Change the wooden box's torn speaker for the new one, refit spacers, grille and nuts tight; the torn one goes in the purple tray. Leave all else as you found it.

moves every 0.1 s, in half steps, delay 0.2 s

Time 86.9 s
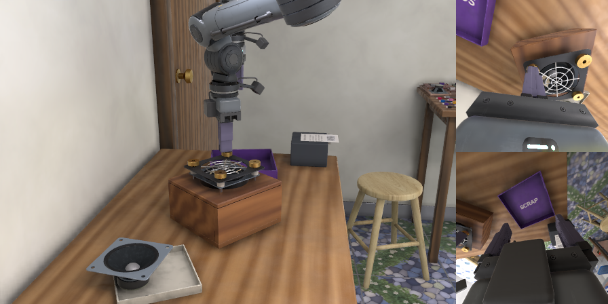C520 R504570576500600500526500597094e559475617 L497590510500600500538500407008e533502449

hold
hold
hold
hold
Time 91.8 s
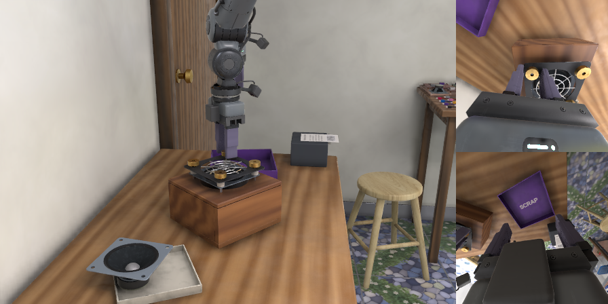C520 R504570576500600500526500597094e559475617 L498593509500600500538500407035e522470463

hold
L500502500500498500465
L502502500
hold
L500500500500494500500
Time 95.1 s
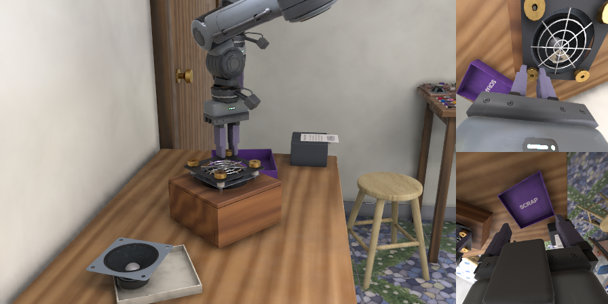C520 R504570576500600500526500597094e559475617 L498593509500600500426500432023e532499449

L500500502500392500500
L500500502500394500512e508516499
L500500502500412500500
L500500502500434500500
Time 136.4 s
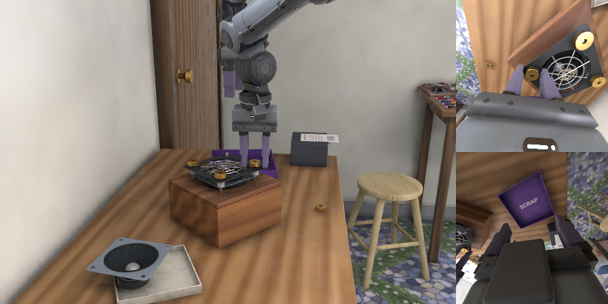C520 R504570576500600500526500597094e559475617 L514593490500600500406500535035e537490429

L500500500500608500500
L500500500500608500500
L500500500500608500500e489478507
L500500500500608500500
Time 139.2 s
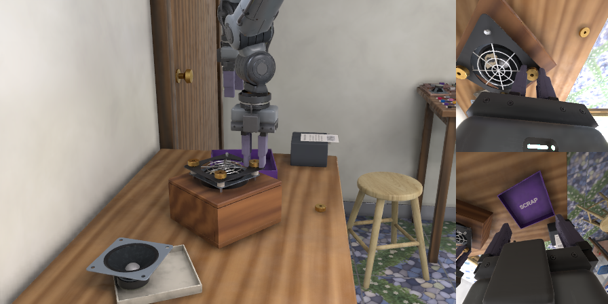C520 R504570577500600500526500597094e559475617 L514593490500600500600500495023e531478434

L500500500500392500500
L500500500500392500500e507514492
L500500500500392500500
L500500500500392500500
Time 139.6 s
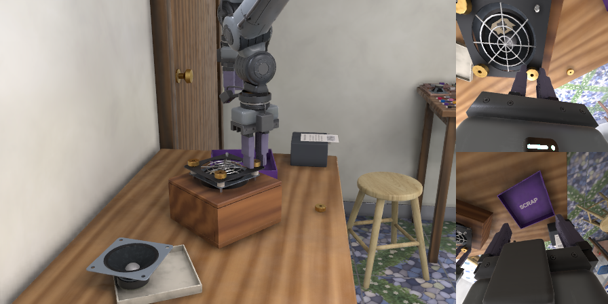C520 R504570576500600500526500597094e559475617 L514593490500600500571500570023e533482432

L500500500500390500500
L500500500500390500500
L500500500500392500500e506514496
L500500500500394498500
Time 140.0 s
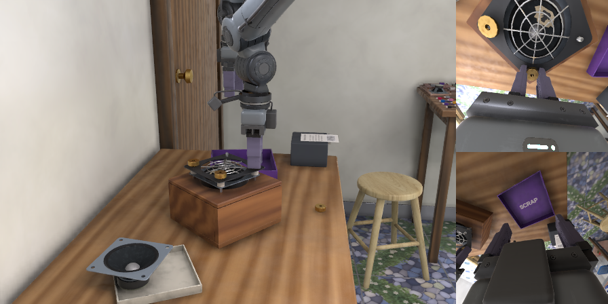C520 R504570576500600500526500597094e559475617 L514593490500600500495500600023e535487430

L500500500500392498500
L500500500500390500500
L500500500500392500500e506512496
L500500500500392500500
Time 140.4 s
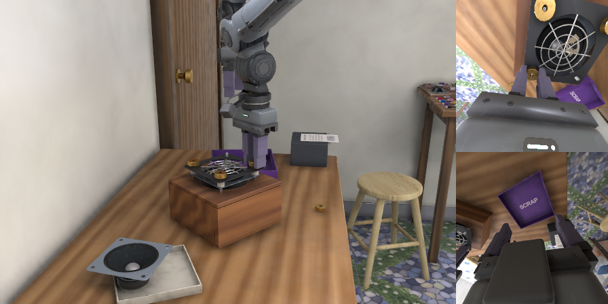C520 R504570577500600500526500597094e559475617 L514593490500600500423500564023e537490429

L500500500500392500500
L500500500500392500500
L500500500500392498500e506512498
L500500500500392498500
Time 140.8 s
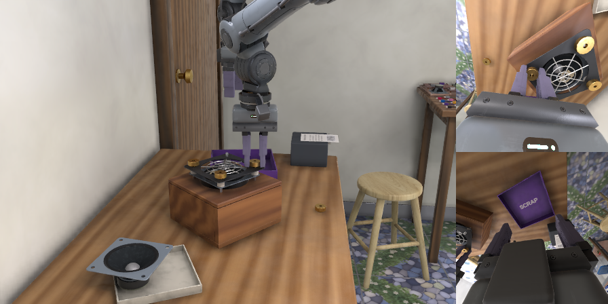C520 R504570577500600500526500597094e559475617 L514593490500600500401500486023e539494428

L500500500500392500500
L500500500500392500500
L500500500500392498500e504508498
L500500500500392500500
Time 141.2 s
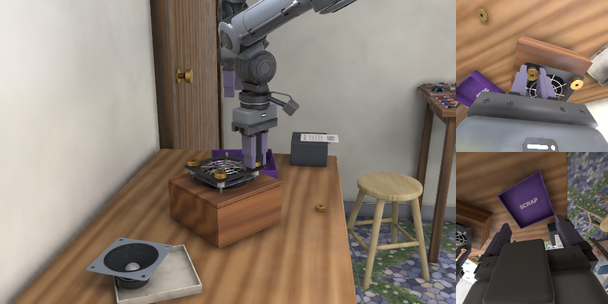C520 R504570577500600500526500597094e559475617 L514593490500600500444500417023e540497427

L500500500500396500512
L500500500500418500500
L500500500500444500500
L500500500500472500500
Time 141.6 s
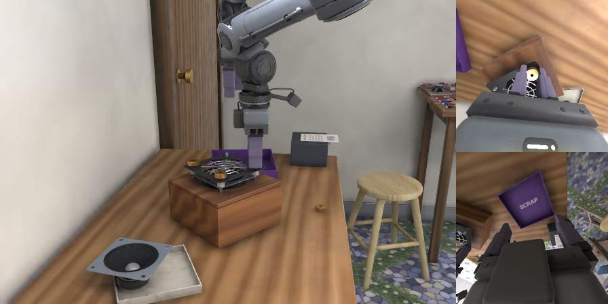C520 R504570577500600500526500597094e559475617 L514592490500600500520500402023e542499427

L500500500500492500500
hold
hold
hold
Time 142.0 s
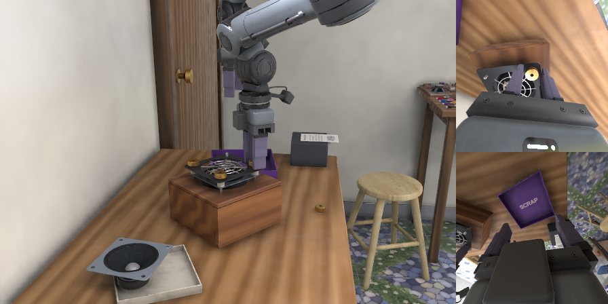C520 R504570576500600500526500597094e559475617 L514592490500600500538500407035e542500427

hold
L500500500500520500500
L500500500500544500500
L500500500500572500500
L500500500500596500500e490482501
L500500500500606500500
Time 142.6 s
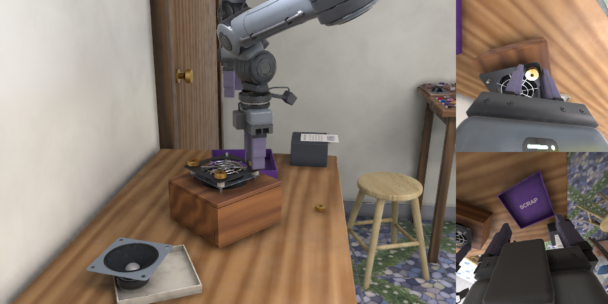C520 R504570576500600500526500597094e559475617 L514593490500600500515500401035e541499427

L500498500500608500500
L500500500500608500500
L500500500500608500500
L500500500500608500500e490482505
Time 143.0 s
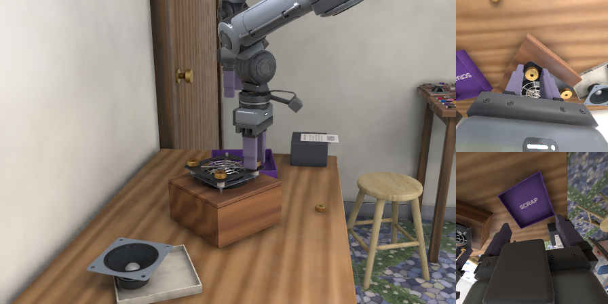C520 R504570576500600500526500597094e559475617 L514592490500600500438500421035e540495427

L500500500500608500500
L500500500500608500500
L502500500500608500500
L500498500500608500500
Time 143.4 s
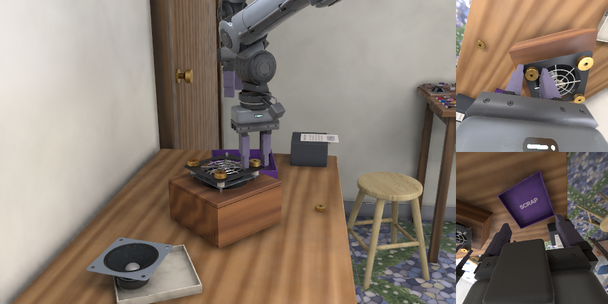C520 R504570577500600500526500597094e559475617 L514593490500600500400500492035e538492428

L500500500500608500500e490480505
L500500500500608500500
L500500500500608500500
L500500500500608500500
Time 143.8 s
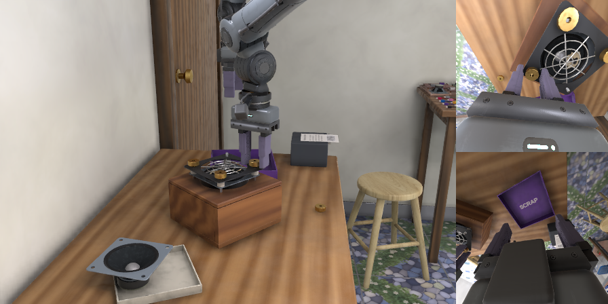C520 R504570576500600500526500597094e559475617 L514593490500600500428500569035e536488429

L500500500500608500500
L500498500500608500500e489476507
L500500500500608500500
L498500500502608500500
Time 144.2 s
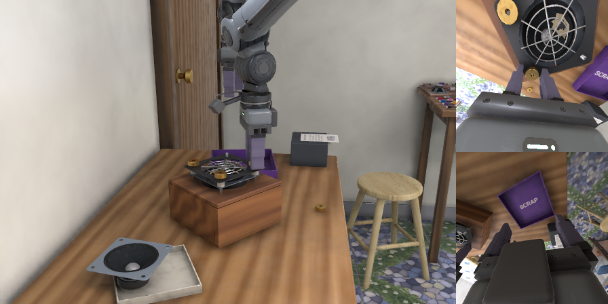C520 R504570576500600500526500597094e559475617 L514592490500600500502500600035e534485431

L500500500500608500500
L500500500500608500500
L500500500500608500500e491480509
L500500498500608500500
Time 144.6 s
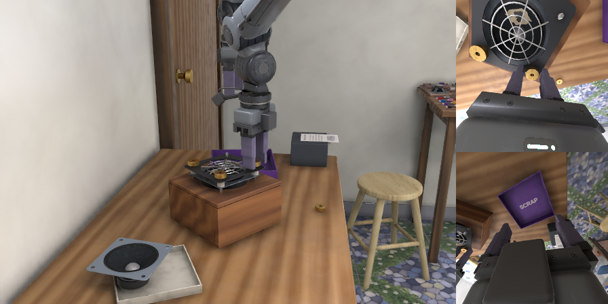C520 R504570576500600500526500597094e559475617 L514592490500600500576500565035e532481432

L500498500500608500500
L500498502500608500500
L500500500500608500500e489474517
L500500500500608498500
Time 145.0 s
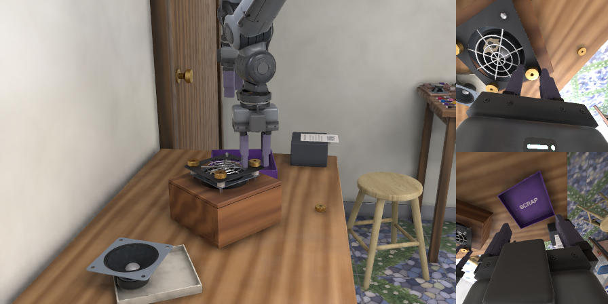C520 R504570576500600500526500597094e559475617 L514592490500600500599500488035e530477434

L500500500500604500465
L500500500500582500500
L500500500500556500500
L498500500500528500500
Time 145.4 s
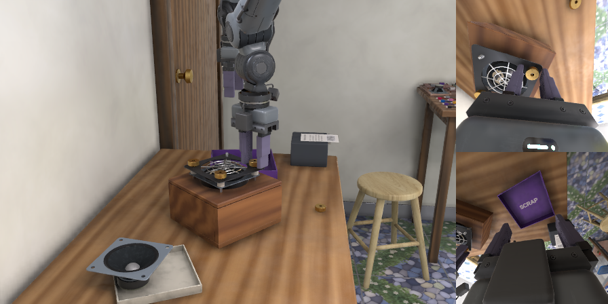C520 R504570577500600500526500597094e559475617 L514592490500600500561500421035e528472438

L500500498500506500500
L500500498500482500500
L500500500500458500500
L500500500500428500500
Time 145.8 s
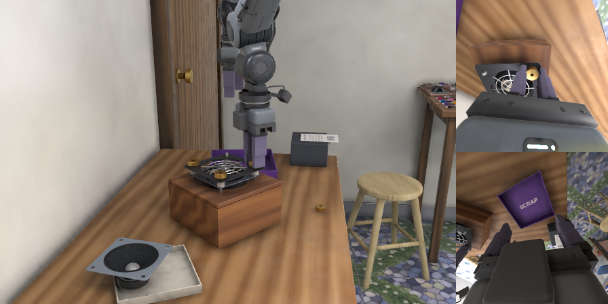C520 R504570577500600500526500597094e559475617 L514592490500600500547500412024e528472438

L500500500500402500500
L500500500500392500500
L500500500500392500500e507518490
L500500500500394500500
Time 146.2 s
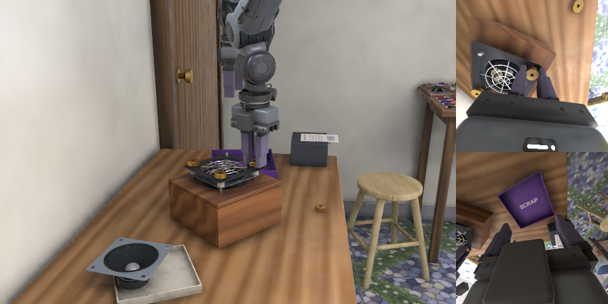C520 R504570576500600500526500597094e559475617 L514592490500600500589500455024e530476435

L500500500500392500500
L500500500500392500500
L500500500500392500500
L500500500500392500500e507514492
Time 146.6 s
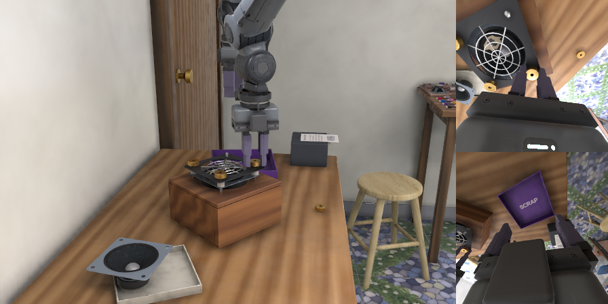C520 R504570577500600500526500597094e559475617 L514592490500600500594500535024e532480432

L500500500500392500500
L500500500500392500500
L500500500500392500500
L500500500500392500500
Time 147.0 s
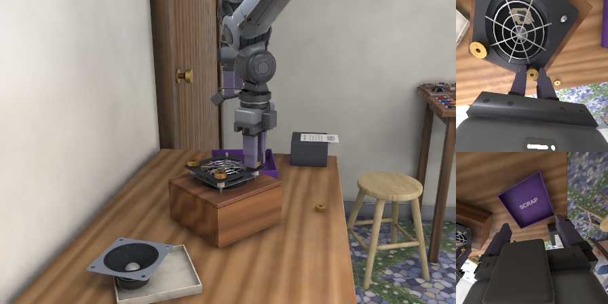C520 R504570577500600500526500597094e559475617 L514592490500600500537500593024e534484431

L500500500500392500500e506512494
L500500500500392500500
L500500500500392500500
L500500500500390500500
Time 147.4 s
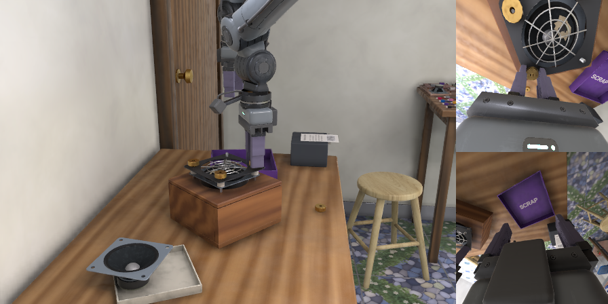C520 R504570577500600500526500597094e559475617 L514592490500600500456500590024e536488429

L500500500500390500500
L500500500500392500500e506510496
L500500500500392500500
L500500500500392500500
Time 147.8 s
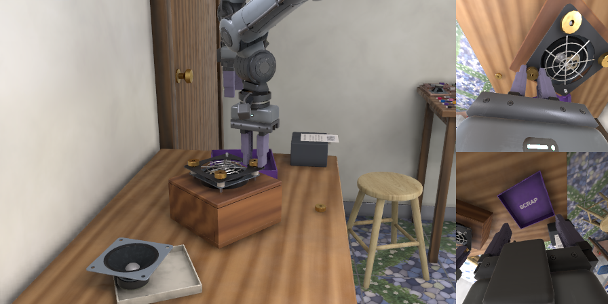C520 R504570577500600500526500597094e559475617 L514592490500600500404500527024e538491428

L500500500500392500500
L500500500500392500500
L500500500500392500500e504508498
L500500500500392500500
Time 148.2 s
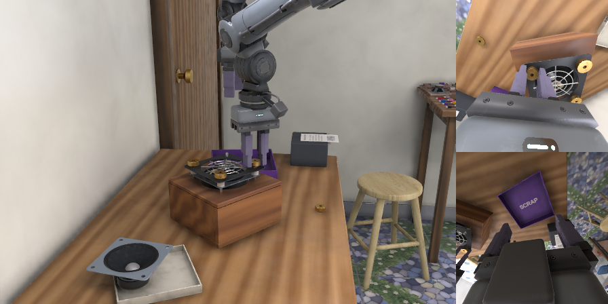C520 R504570577500600500526500597094e559475617 L514592490500600500415500447024e540495427

L500500500500392500500
L500500500500392500500
L500500500500396500511
L500500500500418500500
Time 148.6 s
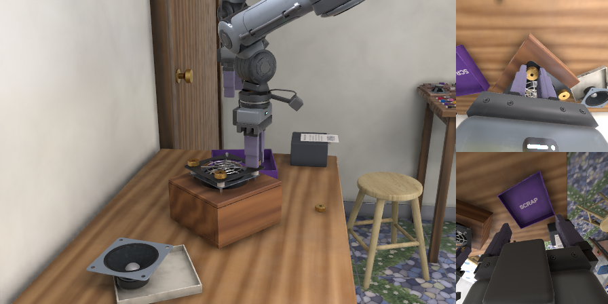C520 R504570576500600500526500597094e559475617 L514592490500600500482500402024e541498427

L500500500500444500500
L500500500500472500500e498496500
hold
hold
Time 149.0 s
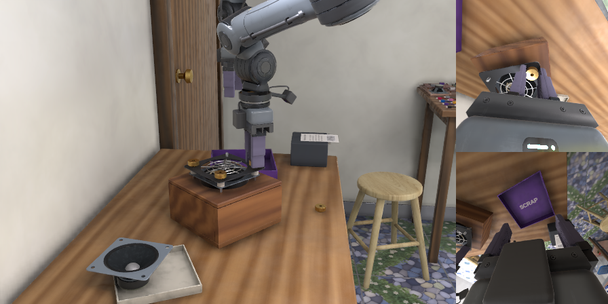C520 R504570576500600500526500597094e559475617 L514592490500600500536500407035e542499427

hold
hold
hold
L500500500500520500500
L500500500500544500500
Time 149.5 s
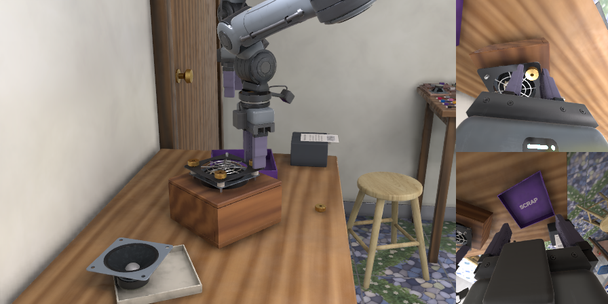C520 R504570576500600500526500597094e559475617 L514592490500600500537500407035e542499427

L500500500500572500500
L500500500500596500500
L500500500500606500500
L500500500500608500500e490482503
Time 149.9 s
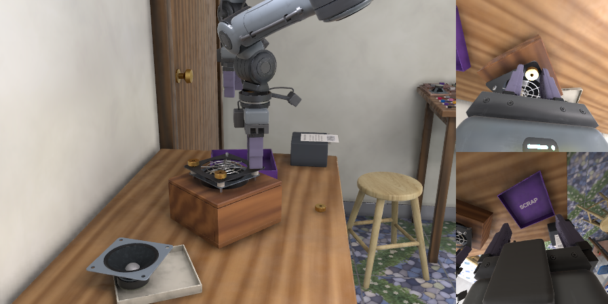C520 R504570576500600500526500597094e559475617 L514592490500600500485500401035e541498427

L500500500500608500500
L500500500500608500500
L500500500500608500500
L500500500500608500500
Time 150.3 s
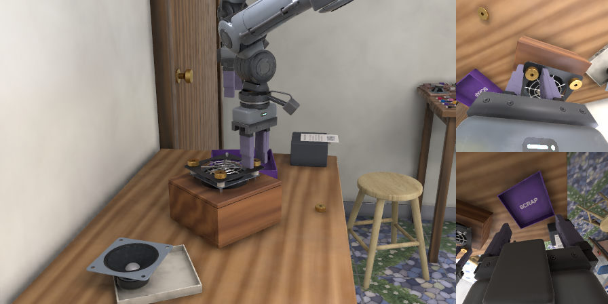C520 R504570576500600500526500597094e559475617 L514592490500600500417500445035e539494428

L500500500500608500500e490482505
L502500500500608500500
L500498500500608500500
L500500500500608500500
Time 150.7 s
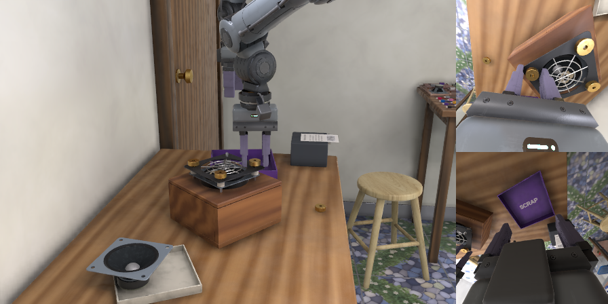C520 R504570576500600500526500597094e559475617 L514592490500600500403500524035e537491428

L500500500500608500500
L500500500500608500500e489480507
L500500500500608500500
L498500500500608500500
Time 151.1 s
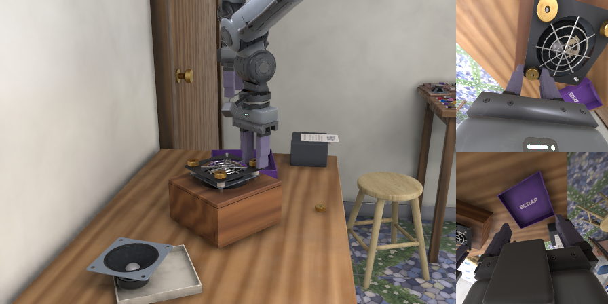C520 R504570576500600500526500597094e559475617 L514592490500600500453500588035e535488430

L500500500500608500500
L500500500500608500500
L500500500502608500500e491480507
L500500500502608500500
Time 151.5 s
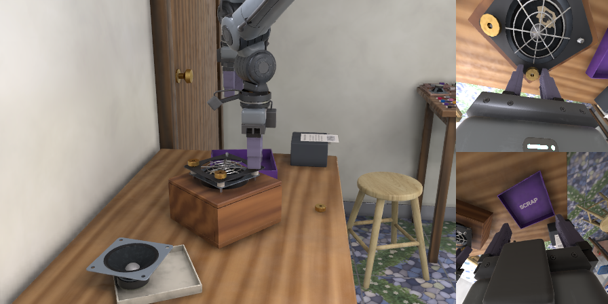C520 R504570576500600500526500597094e559475617 L514592490500600500534501594035e534484431

L500498500500608500500
L500500500500608500500
L500500500500608500500e491480509
L500500498500608500500
